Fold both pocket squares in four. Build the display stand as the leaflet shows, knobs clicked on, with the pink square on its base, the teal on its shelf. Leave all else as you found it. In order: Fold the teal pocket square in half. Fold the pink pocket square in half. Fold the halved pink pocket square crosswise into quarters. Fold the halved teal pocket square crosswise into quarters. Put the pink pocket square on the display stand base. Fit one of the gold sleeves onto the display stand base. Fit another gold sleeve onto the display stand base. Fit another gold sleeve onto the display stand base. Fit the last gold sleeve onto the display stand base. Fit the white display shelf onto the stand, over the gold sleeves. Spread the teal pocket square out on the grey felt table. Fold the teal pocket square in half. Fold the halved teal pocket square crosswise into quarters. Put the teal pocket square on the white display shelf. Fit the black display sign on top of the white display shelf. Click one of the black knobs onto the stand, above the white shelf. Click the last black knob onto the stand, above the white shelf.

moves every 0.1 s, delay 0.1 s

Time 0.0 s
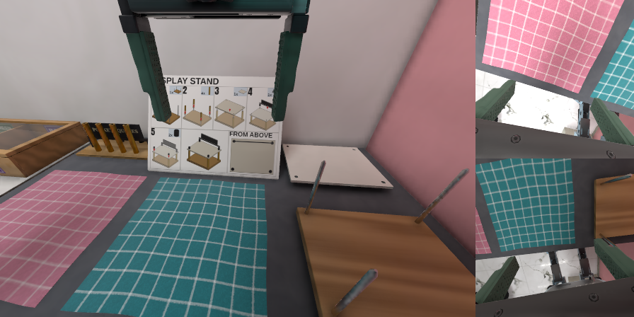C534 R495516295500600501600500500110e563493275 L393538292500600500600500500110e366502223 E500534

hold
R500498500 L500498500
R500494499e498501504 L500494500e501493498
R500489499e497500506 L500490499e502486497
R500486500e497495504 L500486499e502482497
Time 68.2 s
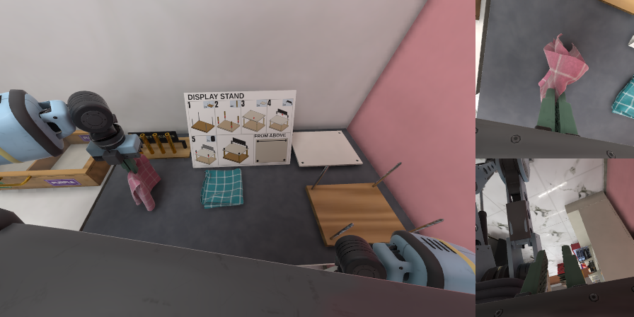C550 R557642231491580440599500486022e632576244 L420607330495600499598505517003e366545277 E508550

R529545473511500498500 L534472491500490499500
R527548477511500498500 L535472491500490499500
R520553486512500498500e501507484 L535472492500490499500
R513558495514500498500e494516494 L534472492499490499500
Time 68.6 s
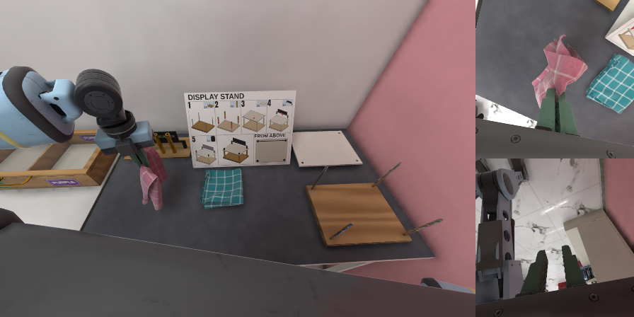C550 R569662219493588453599500486022e637575228 L435595326497600500595503532003e371542284 E508550

R509561501515500498500e490523497 L534472492499489499500
R508561503514501498500 L534471492500489500500e521483520
R507560503514501498500 L534472491500490500500e522482519
R507559504515500498500 L534471491500490499500e525482518
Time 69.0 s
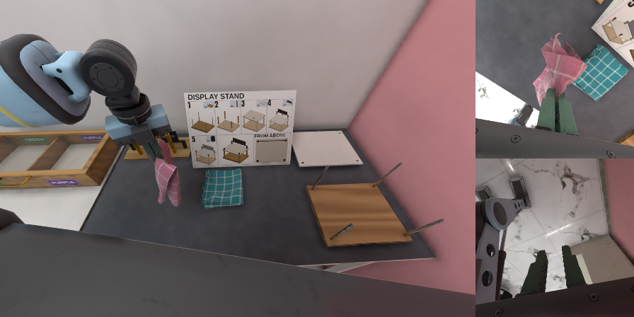C550 R574689217496596472599500486022e633584226 L450582322498600499588502547003e380536293 E508550

R507560503514500498500 L534472492500490499500e526482517
R507557503513500498500 L532473492500490499500
R506546502511500498500 L527478493500492499500
R505532501509500498500 L519484495500495499500
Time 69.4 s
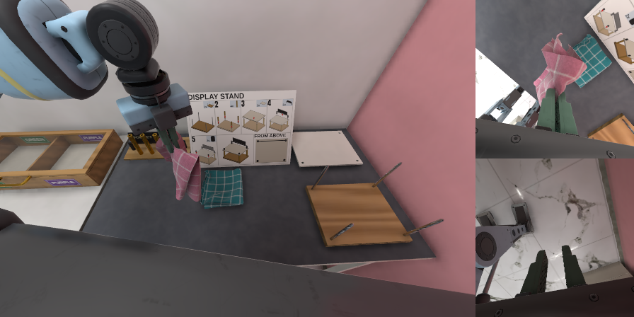C550 R577715218499600492599500486022e623598222 L465569318499600499580501560003e391528300 E508550

R502517501 L510492498500497500500
hold
hold
hold
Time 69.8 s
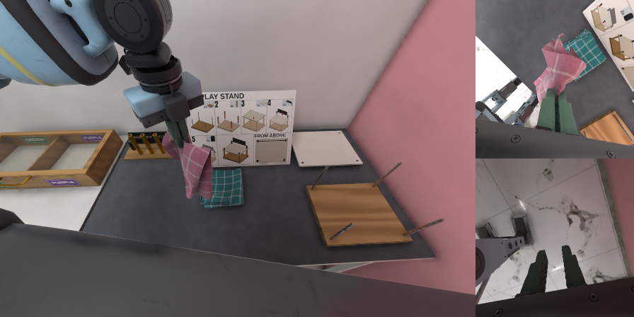C550 R578724219500600500599500486022e619604219 L470565316499600500577501564003e396525303 E508550

hold
hold
hold
hold
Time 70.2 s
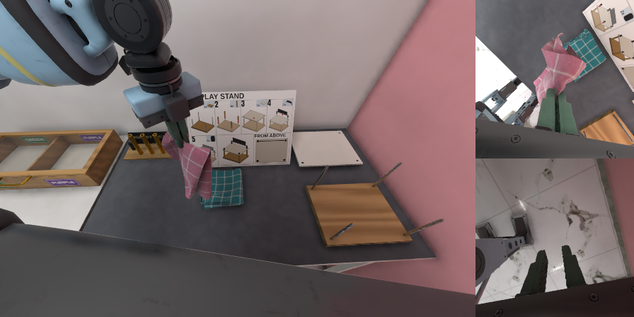C550 R578724219500600500599500486022e619604219 L470565316499600500577501564003e395525303 E508550

hold
hold
hold
B500499495
